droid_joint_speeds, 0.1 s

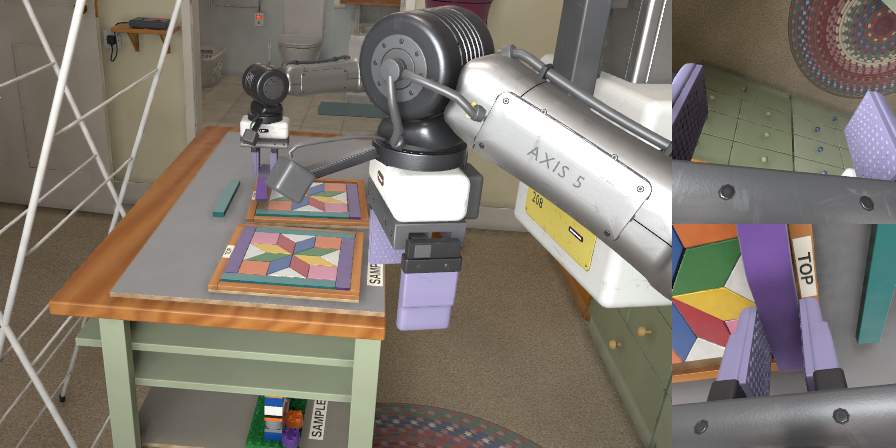R joints 84 76 -85 98 89 -89 -59, 476 -498 940, 0 0 -100, 99 -16 0, 23. L joints 115 68 -87 111 109 -111 47, 419 368 1156, 0 0 -100, 0 -100 0, 94. Torso joints 270. Base. Camera 563 834 1419, -16 -90 -41, -99 16 5

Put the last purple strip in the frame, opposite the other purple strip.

[0.00, 0.00, 0.00, 0.00, 0.00, 0.00, 0.00, 0.78, 0.00, 0.00, 0.00, 0.00, 0.00, 0.00, 0.00, 0.00, 0.000, 0.000, 0.000, 0.00]
